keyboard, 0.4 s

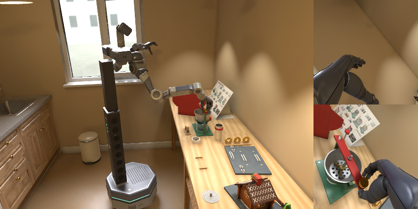R 360 716 1656, 0 100 0, 81 1 59, 35, tips 15 21 124, 24 72 125, 7 72 125, -10 40 66, -22 39 59. L -43 342 2513, 57 64 52, -48 77 -43, 96, tips 15 12 123, 21 -106 124, 4 -106 125, -13 -107 122, -28 -104 102. Base. Camera 942, -1 37 93, 100 4 0

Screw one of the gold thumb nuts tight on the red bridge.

R> d1 w1 q5 x1
